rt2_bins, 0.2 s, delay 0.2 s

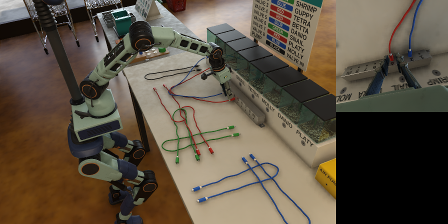R 664 -126 62, 30 1 -95, -4 100 0, 24. Base. Camera 72 -1158 929, 19 75 -63, 94 -33 -10

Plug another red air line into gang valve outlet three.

0 104 155 144 128 127 165 200 128 128 128
